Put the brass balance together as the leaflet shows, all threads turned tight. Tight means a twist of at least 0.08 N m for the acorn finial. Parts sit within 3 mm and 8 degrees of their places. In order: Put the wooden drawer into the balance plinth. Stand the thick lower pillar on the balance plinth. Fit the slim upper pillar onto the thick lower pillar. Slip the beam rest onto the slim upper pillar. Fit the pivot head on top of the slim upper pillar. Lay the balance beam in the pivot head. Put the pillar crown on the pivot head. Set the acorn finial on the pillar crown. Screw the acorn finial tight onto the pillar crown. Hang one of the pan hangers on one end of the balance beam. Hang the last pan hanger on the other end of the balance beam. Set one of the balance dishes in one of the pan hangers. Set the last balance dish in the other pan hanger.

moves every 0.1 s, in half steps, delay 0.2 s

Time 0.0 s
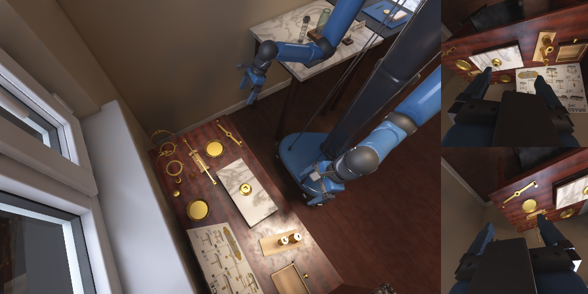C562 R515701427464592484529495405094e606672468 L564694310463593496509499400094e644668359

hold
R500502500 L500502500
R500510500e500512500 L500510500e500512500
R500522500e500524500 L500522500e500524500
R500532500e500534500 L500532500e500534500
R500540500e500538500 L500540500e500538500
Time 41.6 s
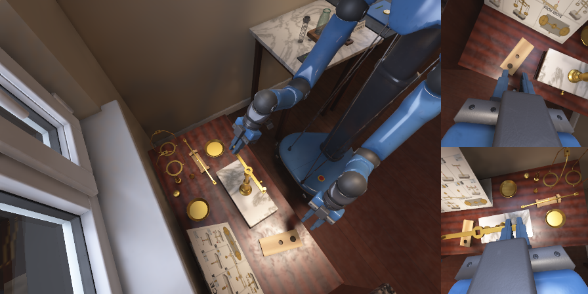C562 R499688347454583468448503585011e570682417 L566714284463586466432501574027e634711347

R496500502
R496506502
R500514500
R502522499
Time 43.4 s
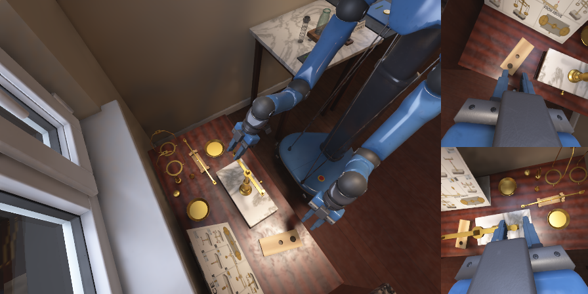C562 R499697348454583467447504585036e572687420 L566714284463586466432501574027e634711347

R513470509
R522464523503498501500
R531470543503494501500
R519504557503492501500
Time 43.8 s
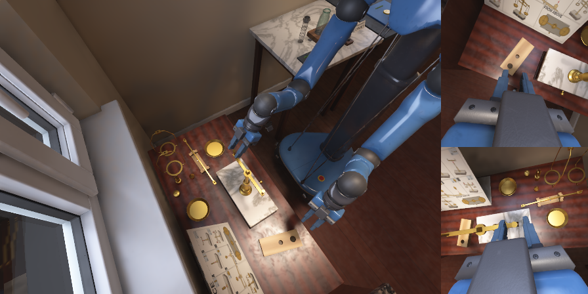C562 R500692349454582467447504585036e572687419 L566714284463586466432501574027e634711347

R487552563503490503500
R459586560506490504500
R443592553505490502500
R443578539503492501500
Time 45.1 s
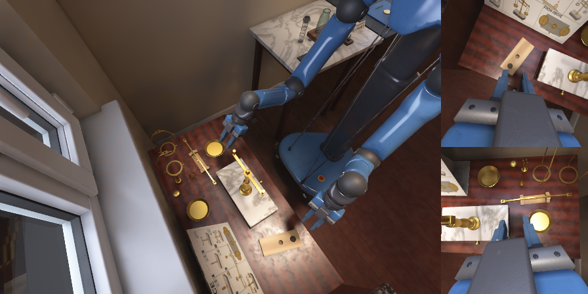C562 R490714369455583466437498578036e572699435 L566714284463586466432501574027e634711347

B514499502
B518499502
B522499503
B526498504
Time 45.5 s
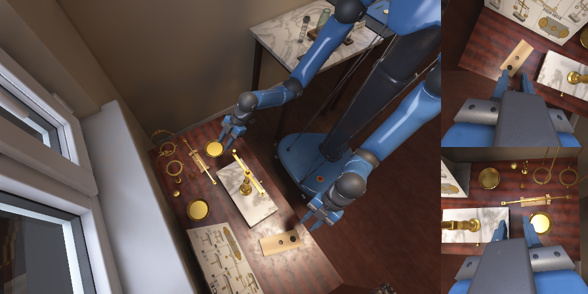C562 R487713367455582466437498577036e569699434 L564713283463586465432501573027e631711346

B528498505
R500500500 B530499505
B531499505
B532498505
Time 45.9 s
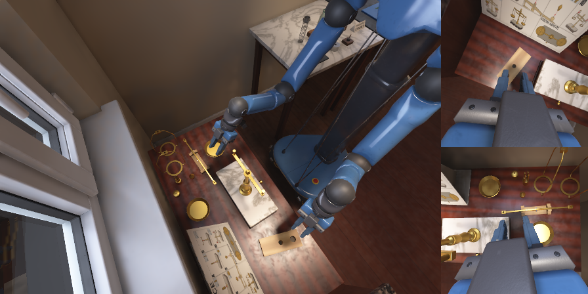C562 R477714361456583465436498577036e559699428 L555713277464586465431501573027e622711341

B532498506
B533498506
B532498505
B529498504
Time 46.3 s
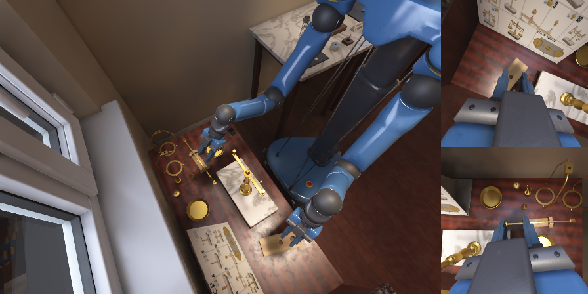C562 R467714353456583465435498576036e546699421 L545714271464586465430501572027e610711335

B526499504
B524499504
B521499504
B517499503
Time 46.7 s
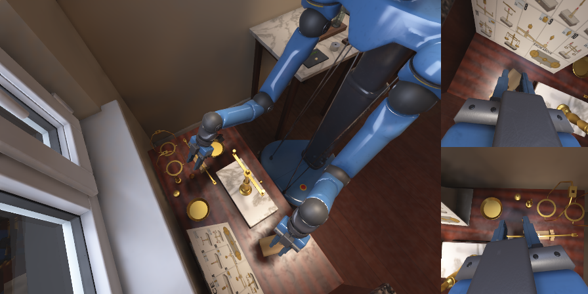C562 R454714344457583464433498575036e534699414 L534714263465587464429501570027e600711329

B512499502
B508499501
hold
hold
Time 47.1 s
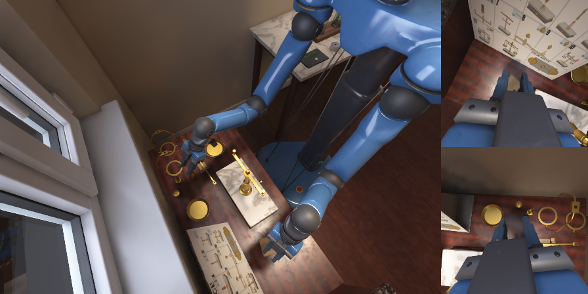C562 R448714339457583464433498574036e527699410 L528714258466587464428501570027e593711325

hold
hold
hold
hold
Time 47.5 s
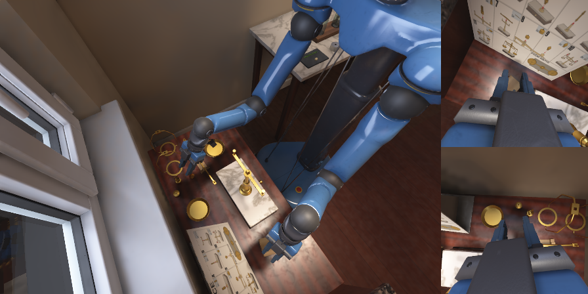C562 R448714339457583463433498574036e526699409 L528713258465586464428501570027e593711325

R490516507
R480534514500498500500
R468556521
R458576528499496498500
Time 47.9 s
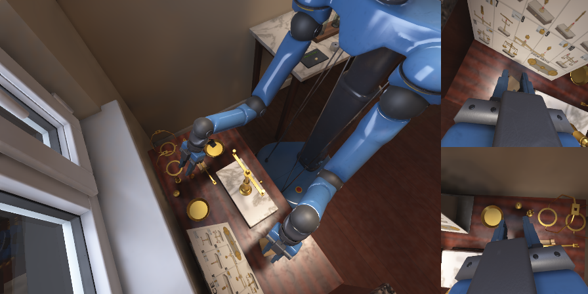C562 R447715339457583463433498574036e526700410 L528714258465586464428501570027e593711325

R454586530
R458582528499500498500
R471562522497500499500
R482538515
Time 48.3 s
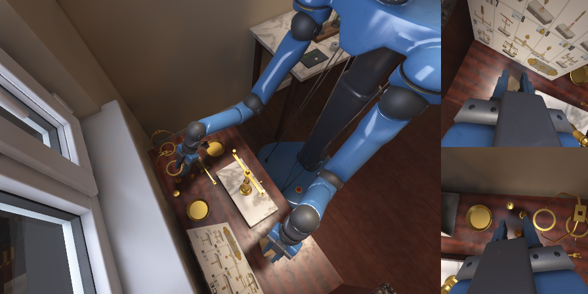C562 R438731345459583462431499572036e524701414 L528713258465586464428501570027e593711325

R494518507
R499502503500500500500
hold
hold
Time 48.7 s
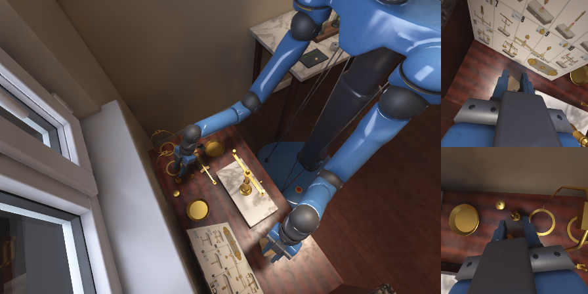C562 R433741348459583461431500572036e522701417 L528713258465586464428501570027e593711325

R495512494
R491526489500502500500
R489534485
R487538486
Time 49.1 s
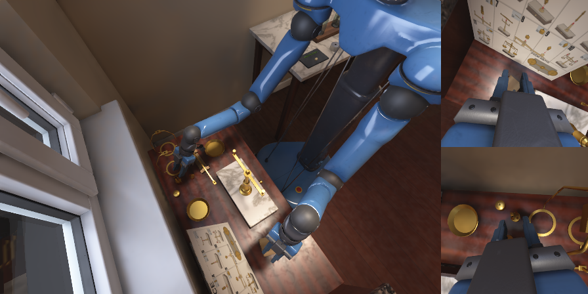C562 R433743347459583461431500572036e522700416 L528713258465586464428501570027e593711325

R486534489
R489530490
R492524493
R496518495
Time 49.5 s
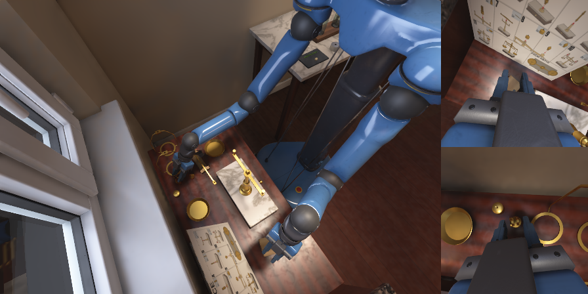C562 R430751344459583462432500573036e519697414 L528714258465586464428501570027e593711325

R497508497
hold
hold
hold
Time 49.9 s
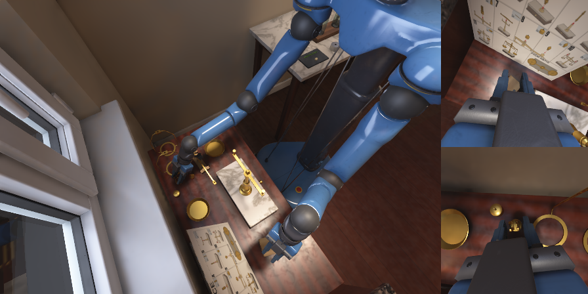C562 R429754343459583462431500573036e517694412 L528714258465586464428501570027e593711325

R500500500500500500464
hold
hold
R503498501
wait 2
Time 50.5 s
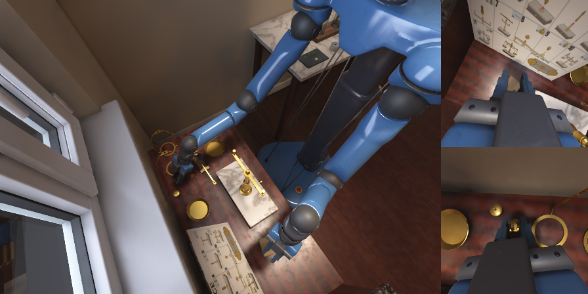C562 R429754343459583462431500573019e517694412 L528714258465586464428501570027e593711325

R500496500
R500482500
R503464497
R521456484500492500500
R545454469500482500500
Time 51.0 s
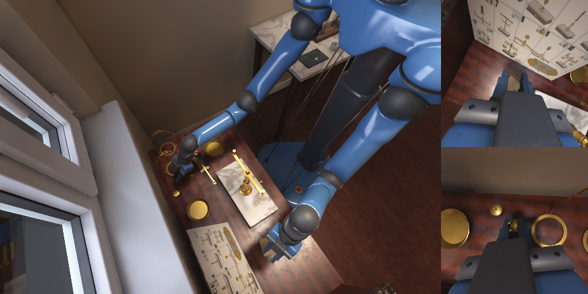C562 R429752343459583462432500573018e517694412 L528714258465586464428501570027e593711325

R571466452500474500500
R589478444500466500500
R599478448500460500500
R603472462500456500500
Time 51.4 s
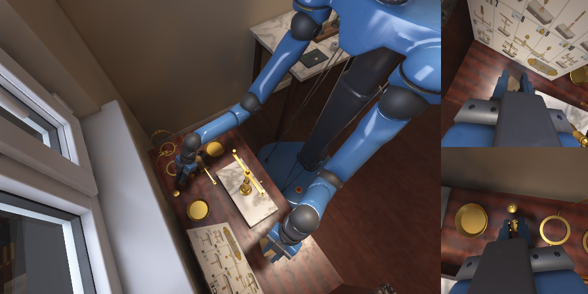C562 R438744337464583457423500564018e522698412 L528713258465586464428501570027e593711325

R601468476499454498500
R591466487499456498500
R568472495500466500500
R546482499500476500500
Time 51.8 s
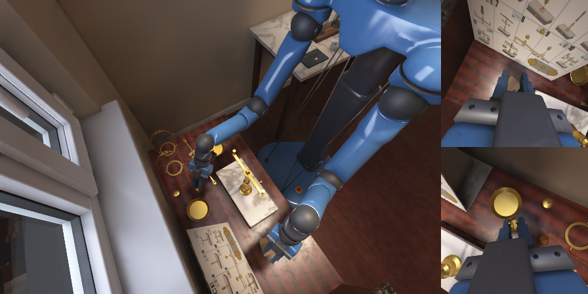C562 R458739328477583449408500540018e530703412 L528714258465587464428501570027e593711325

R522492499
hold
hold
hold
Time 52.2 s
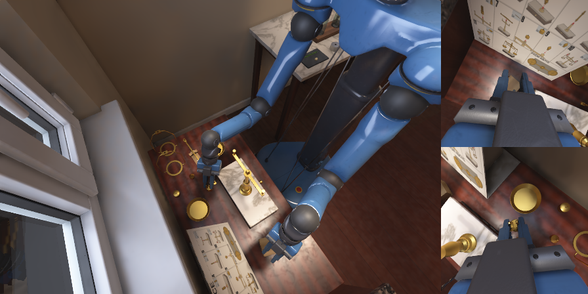C562 R471734327490583445402500518018e533706413 L528713258465586464428501570027e593711325

hold
hold
R501494502 L500496500
R501486502e500488500 L500488500e500488500
R500474500e500474500 L500474500e501474502
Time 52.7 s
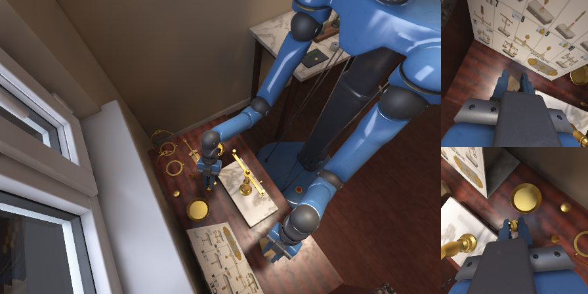C562 R471734327490583445402500519018e533706413 L528713258465586464428501570027e593711325

R500462500e500462500 L501462502e501464502
R501454502e500458500 L503454501e499458498
R501444502e497456499 L503446501e496454495
R500450500e497458499 L500450500e497456497
